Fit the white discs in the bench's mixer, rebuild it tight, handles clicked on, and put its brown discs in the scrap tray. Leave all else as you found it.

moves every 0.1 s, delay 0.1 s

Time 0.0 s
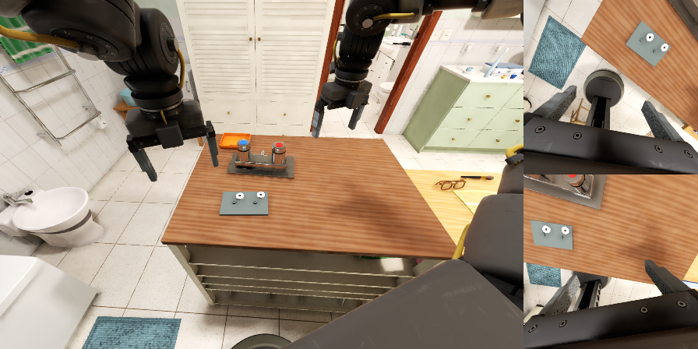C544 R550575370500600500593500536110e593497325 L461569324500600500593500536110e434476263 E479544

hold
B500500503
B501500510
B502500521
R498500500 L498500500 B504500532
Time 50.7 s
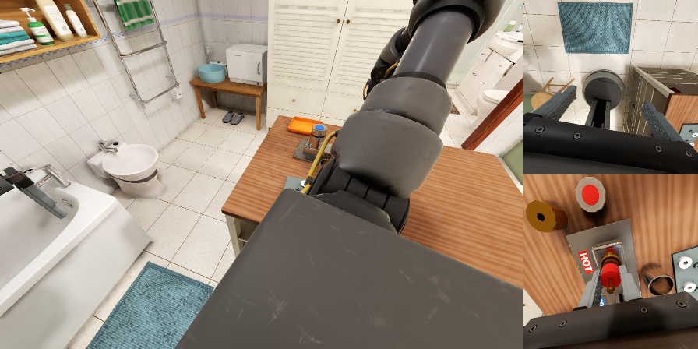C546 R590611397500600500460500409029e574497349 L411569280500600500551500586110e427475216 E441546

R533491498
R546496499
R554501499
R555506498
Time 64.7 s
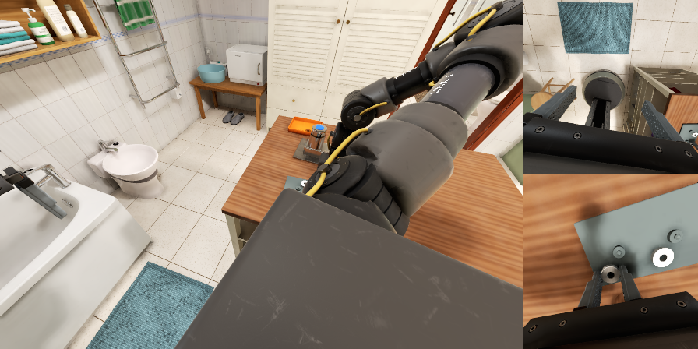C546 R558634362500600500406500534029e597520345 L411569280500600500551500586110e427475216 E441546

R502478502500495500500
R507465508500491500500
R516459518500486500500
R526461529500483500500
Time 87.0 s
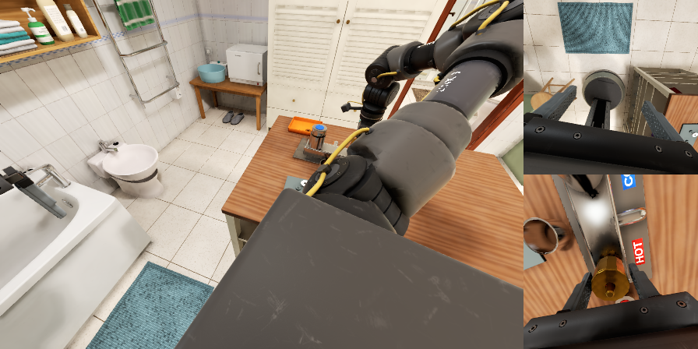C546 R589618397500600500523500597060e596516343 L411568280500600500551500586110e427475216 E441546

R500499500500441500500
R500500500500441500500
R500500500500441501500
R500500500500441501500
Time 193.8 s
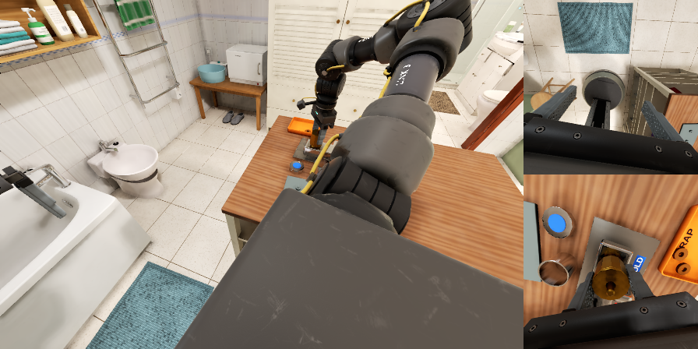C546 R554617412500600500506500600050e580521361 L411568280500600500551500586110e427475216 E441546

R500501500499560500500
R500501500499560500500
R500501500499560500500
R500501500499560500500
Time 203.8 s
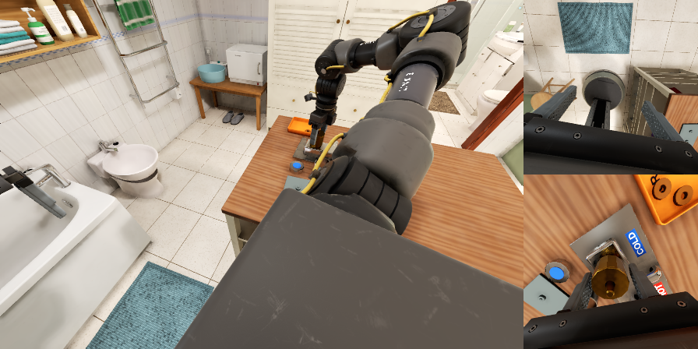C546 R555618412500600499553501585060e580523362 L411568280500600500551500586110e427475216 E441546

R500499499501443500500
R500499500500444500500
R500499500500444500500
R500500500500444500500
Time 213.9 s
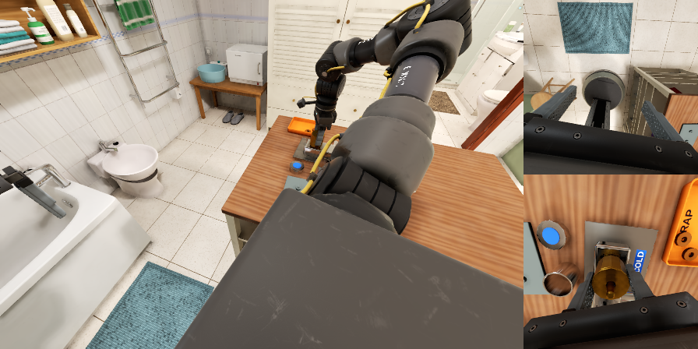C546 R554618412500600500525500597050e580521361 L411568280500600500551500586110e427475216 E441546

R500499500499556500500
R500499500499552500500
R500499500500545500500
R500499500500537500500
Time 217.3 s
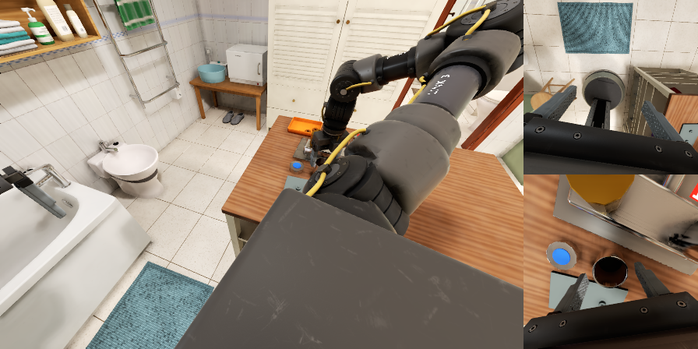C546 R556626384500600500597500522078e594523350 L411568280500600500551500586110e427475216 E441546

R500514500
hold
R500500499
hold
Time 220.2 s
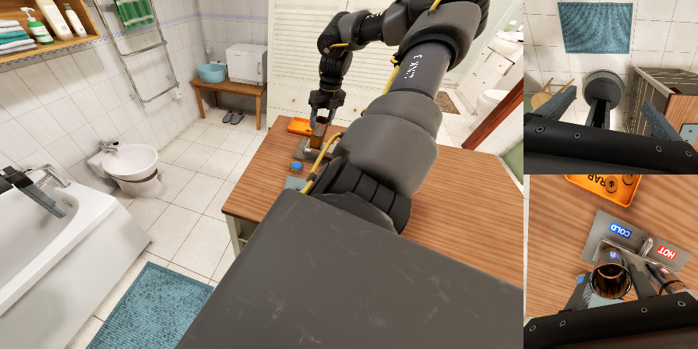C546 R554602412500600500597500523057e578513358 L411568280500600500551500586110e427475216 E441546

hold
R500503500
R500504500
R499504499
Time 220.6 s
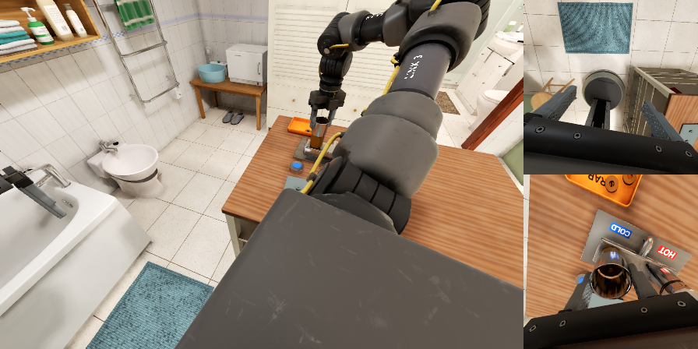C546 R554603412500600500597500523057e579513358 L411568280500600500551500586110e427475216 E441546

R498502499
R499502498
R501501499
R502501500
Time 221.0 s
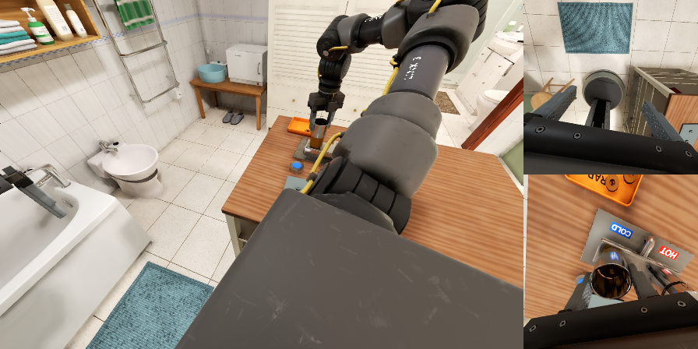C546 R554604412500600500597500523057e579514358 L411568280500600500551500586110e427475216 E441546

R502500501
R500500501
R498500501
R498501500
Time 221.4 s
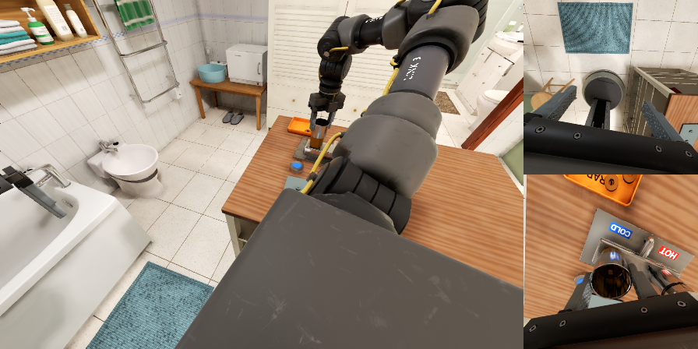C546 R555604412500600500597500523057e579514359 L411568280500600500551500586110e427475216 E441546

R498501499
R499502499
R501503500
hold
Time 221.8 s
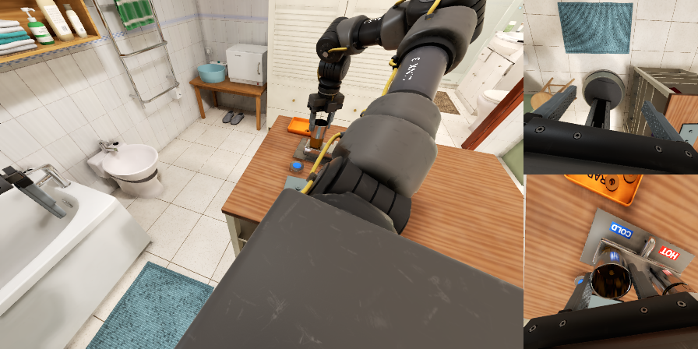C546 R554605412500600500597500523057e579515359 L411568280500600500551500586110e427475216 E441546

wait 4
R500499499
hold
R500499499
hold
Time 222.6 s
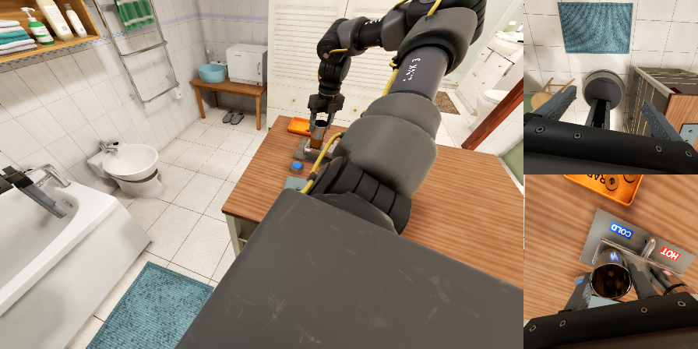C546 R554605412500600500597500523057e579515359 L411568280500600500551500586110e427475216 E441546

hold
R500513500
R500525500
R499531500
R499525500
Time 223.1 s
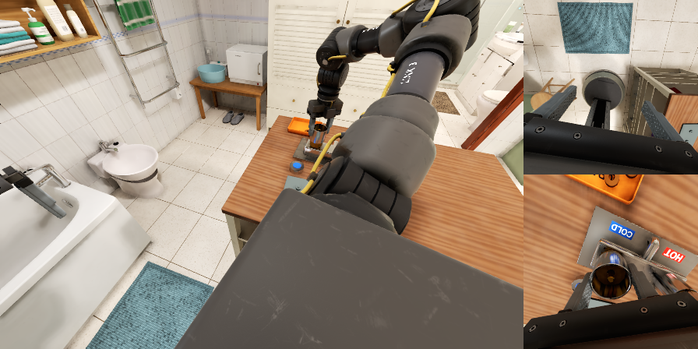C546 R554613412500600500597500523057e580519361 L411568280500600500551500586110e427475216 E441546

R500515499
R500505499
hold
hold
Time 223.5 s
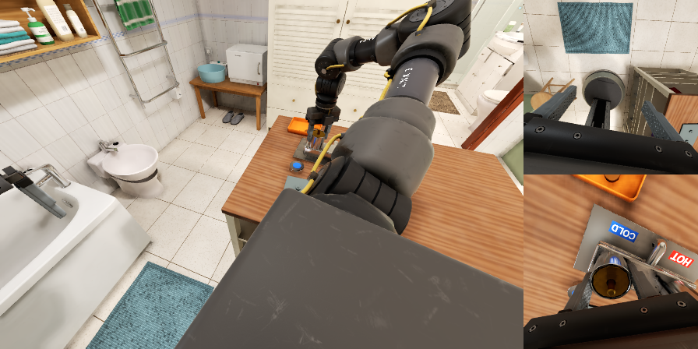C546 R554617412500600500597500523057e580522362 L411568280500600500551500586110e427475216 E441546

hold
hold
R500500500500500500519
hold
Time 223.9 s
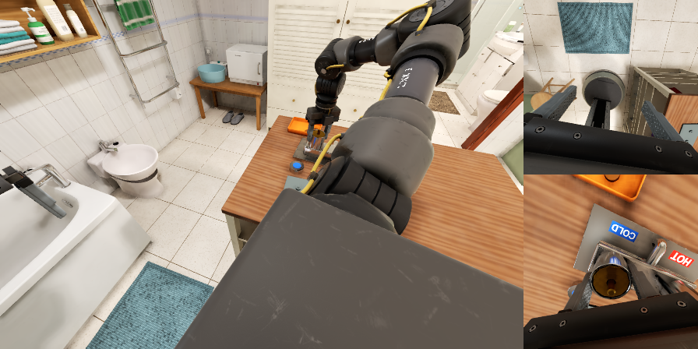C546 R554617412500600500597500523063e580522361 L411568280500600500551500586110e427475216 E441546

hold
hold
R500497500
R500485500
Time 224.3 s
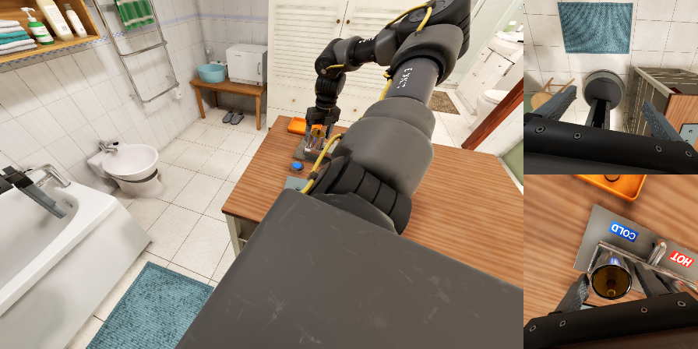C546 R554617412500600500597500523076e580521361 L411568280500600500551500586110e427475216 E441546

R500473499
R498468498
R495472493500499500500
R484480483500498500500e501484490
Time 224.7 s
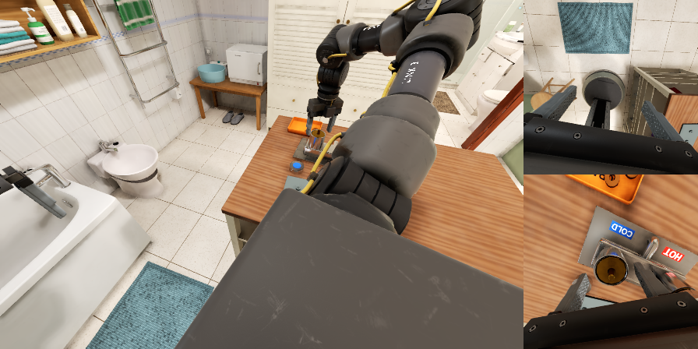C546 R554606411500600500597500523076e580516359 L411568280500600500551500586110e427475216 E441546

R473489470500496500500e504487490
R465500461500495500500e505494493
R463509458500494500500
R466523461500494500500
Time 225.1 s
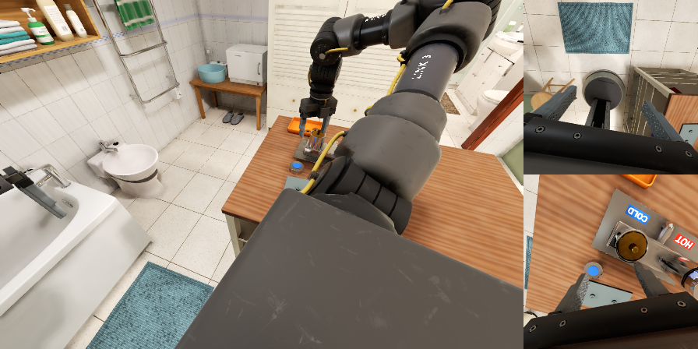C546 R542605398500600500596500529076e581513356 L411568280500600500551500586110e427475216 E441546

R472533469499495500500
R481538479499496501500
R491534490499497501500
R497521496500498501500
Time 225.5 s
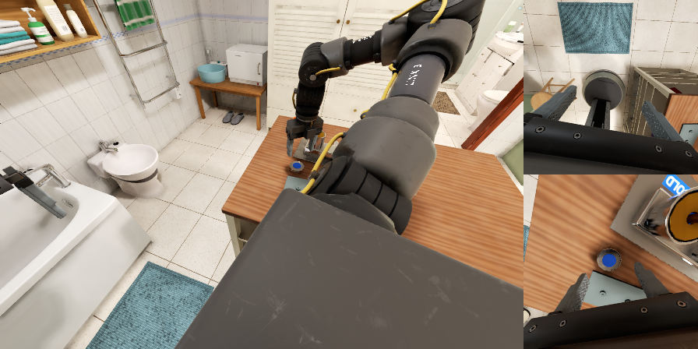C546 R534618389500600500594500535076e581521360 L411568280500600500551500586110e427475216 E441546

R500508498500499500500
hold
R500499500
hold
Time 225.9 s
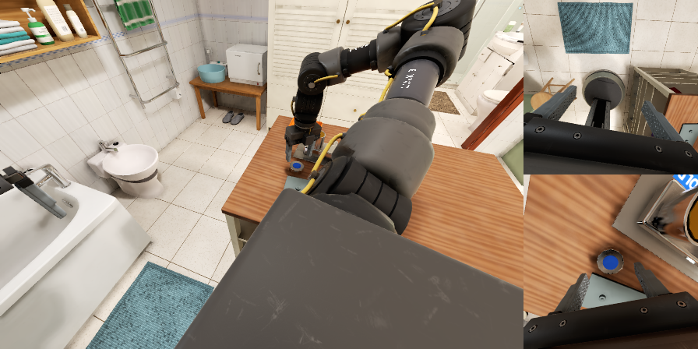C546 R533620388500600500593500536076e580522361 L411568280500600500551500586110e427475216 E441546

R500508501
R500522500500499500500
R499535500
R499539500
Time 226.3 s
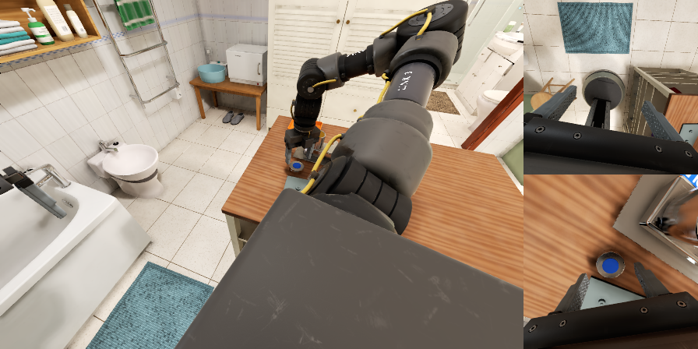C546 R533628389500600500593500537076e579527364 L411568280500600500551500586110e427475216 E441546

R500531500
R501515500
hold
R500499499
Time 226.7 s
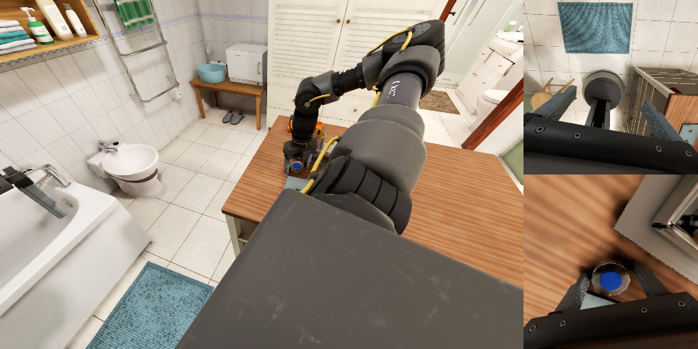C546 R533636389500600500593500537076e579532366 L411568280500600500551500586110e427475216 E441546

hold
R500500500500500500460
R500500500500500500460
R500500500500500500460
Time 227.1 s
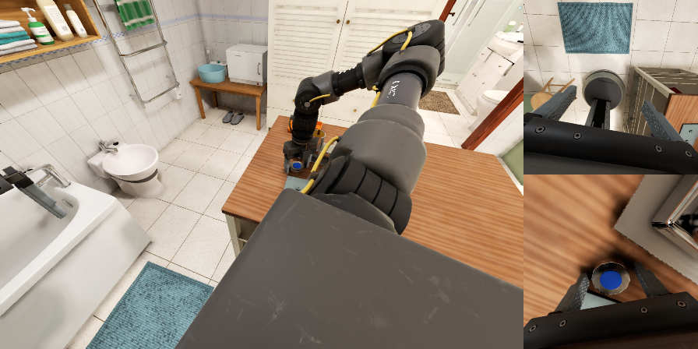C546 R533636389500600500593500537064e579532366 L411568280500600500551500586110e427475216 E441546

R500499499500500500460
R500499499500500500490
R500499500500500500490
R500497500500500500490
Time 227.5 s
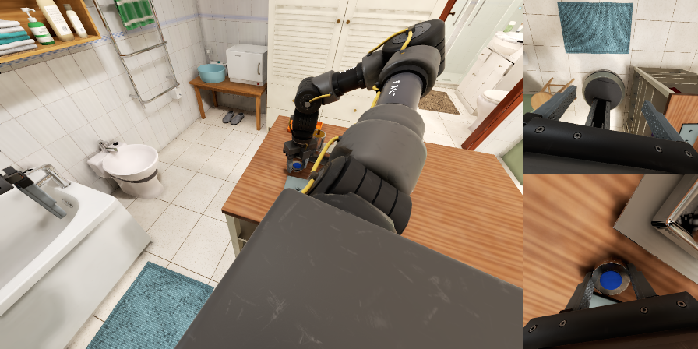C546 R533636389500600500593500537055e579532366 L411568280500600500551500586110e427475216 E441546

R500484501
R502468502
R505453506
R510445510
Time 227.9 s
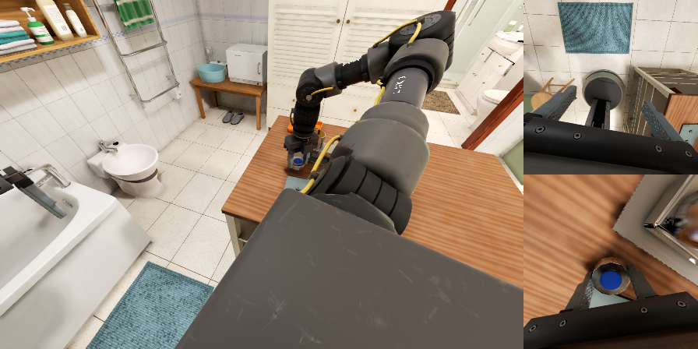C546 R534625389500600500593500537055e580525363 L411568280500600500551500586110e427475216 E441546

R515444516
R520447522
R525453528
R529460533
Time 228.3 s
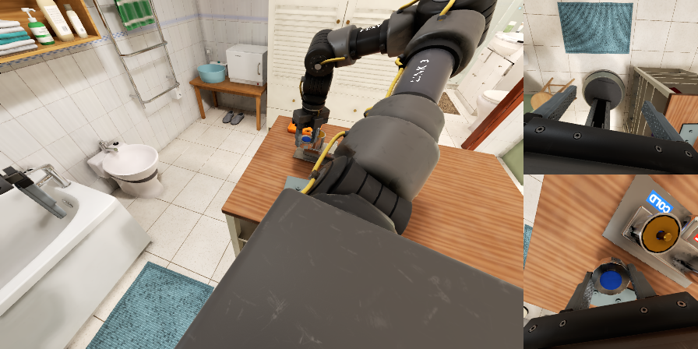C546 R541604398500600500593500537055e581513356 L411568280500600500551500586110e427475216 E441546

R532474536
R532488536
R525507527
R514519515
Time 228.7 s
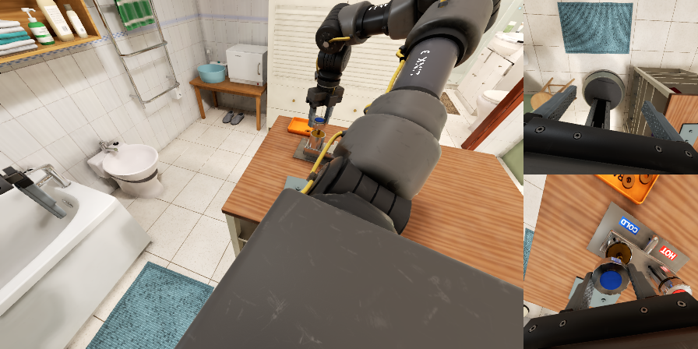C546 R553598411499600499593501537055e578510357 L411568280500600500551500586110e427475216 E441546

R505517505
R501507501
hold
hold
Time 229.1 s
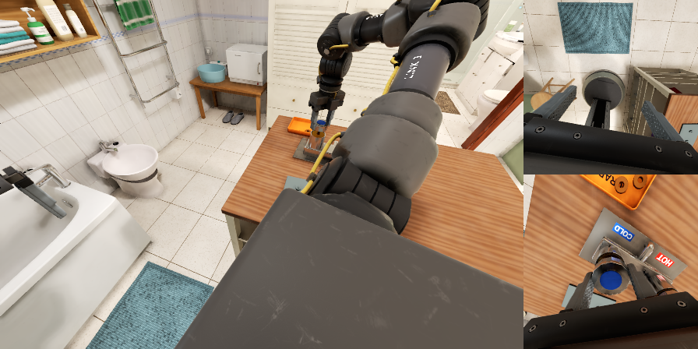C546 R554603412500600500593500537055e579513358 L411568280500600500551500586110e427475216 E441546

hold
R500505500
R500510500
R500514499
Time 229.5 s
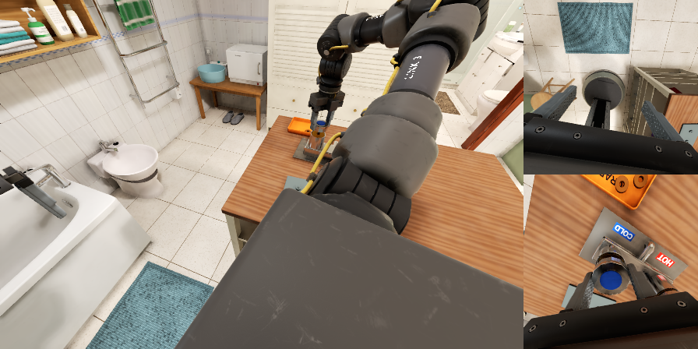C546 R554605412500600500593500537055e579514358 L411568280500600500551500586110e427475216 E441546

R500514499
R500514499
R500512500
R500511500
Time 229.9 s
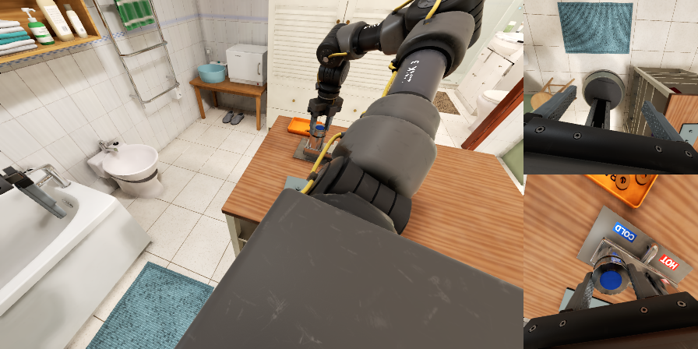C546 R555608413500600501593500537055e580517360 L411568280500600500551500586110e427475217 E441546

hold
R500507500
R500503500
R500500500
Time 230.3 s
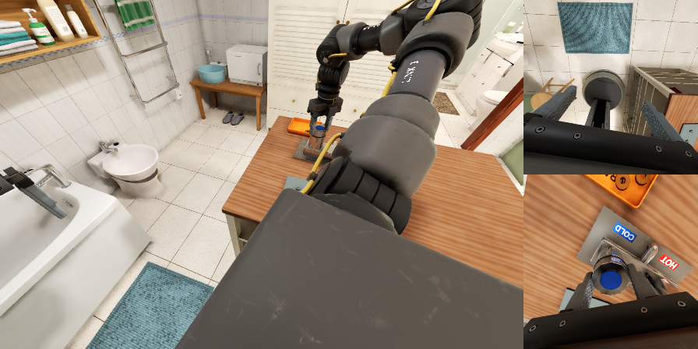C546 R555608412500600500593500537055e580517360 L411569280500600500551500586110e427475217 E441546

R500498500
R500497500
hold
hold
R500499499
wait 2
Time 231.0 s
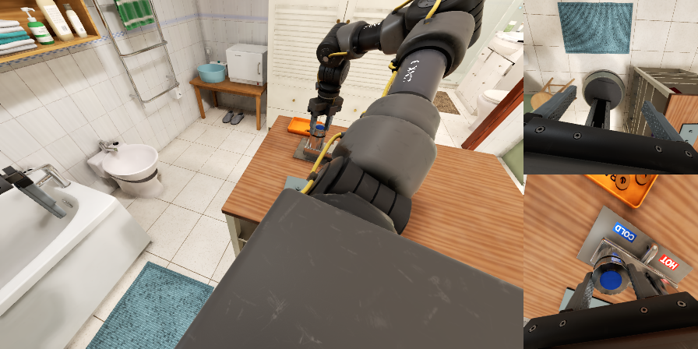C546 R554608412500600500593500537055e579516359 L411568280500600500551500586110e427475216 E441546

hold
R500499500500500500521
hold
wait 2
R500500499
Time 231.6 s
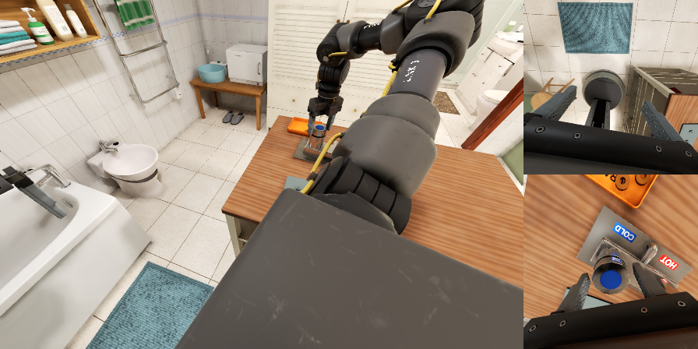C546 R555608412500600500593500537076e579516359 L411568280500600500551500586110e427475216 E441546

hold
hold
R499493499
R499483498
R498471492
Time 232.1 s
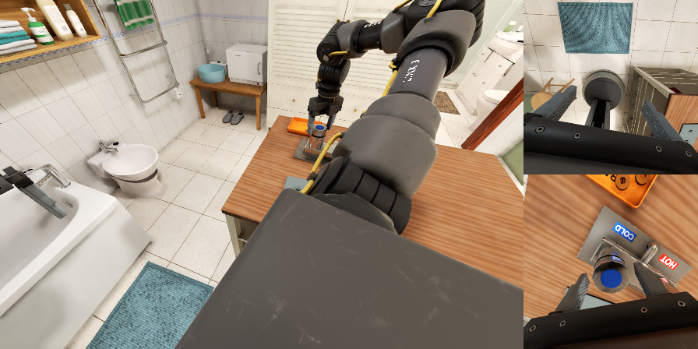C546 R554605412500600500593500537076e579515358 L411568280500600500551500586110e427475216 E441546

R497462485
R495457479
R495454476e499464473
R494455474e496461471
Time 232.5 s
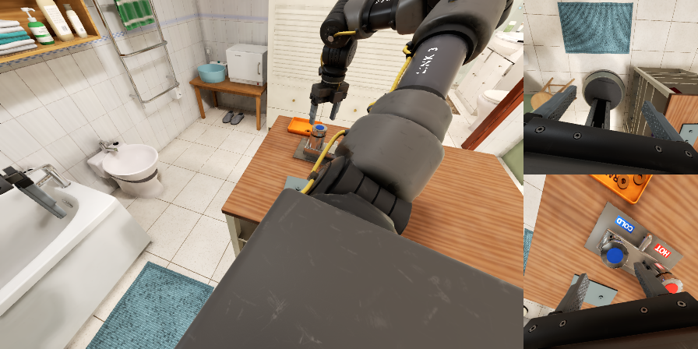C546 R553589405500600500593500537076e580504350 L411568280500600500551500586110e427475216 E441546

R493457473e496465471
R494467477
R496479483
R498491491
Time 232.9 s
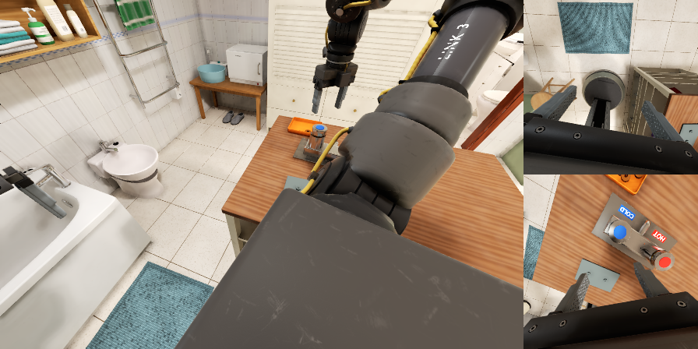C546 R551576396500600500593500537076e580494341 L411568280500600500551500586110e427475217 E441546

hold
hold
hold
R500500499
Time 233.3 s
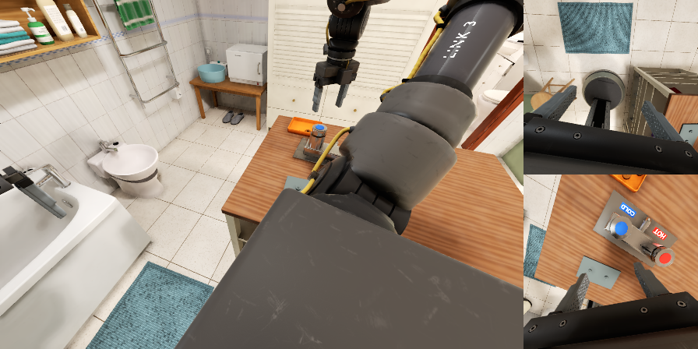C546 R550575395500600500593500537076e580493340 L411568280500600500551500586110e427475216 E441546

hold
hold
hold
hold
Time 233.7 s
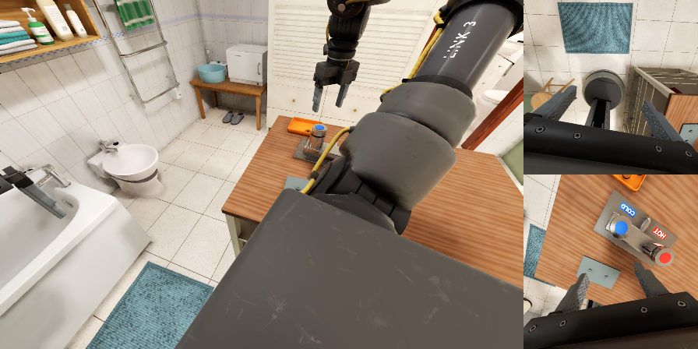C546 R550575395500600500593500537076e580493340 L411568280500600500551500586110e427475216 E441546

hold
hold
hold
hold
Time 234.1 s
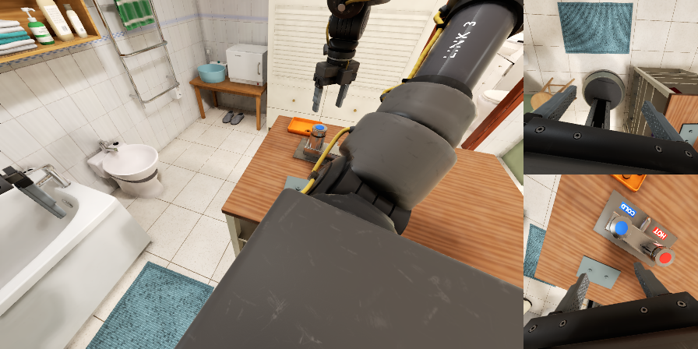C546 R550575395500600500593500537076e580493340 L411568280500600500551500586110e427475216 E441546

hold
hold
hold
hold
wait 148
done
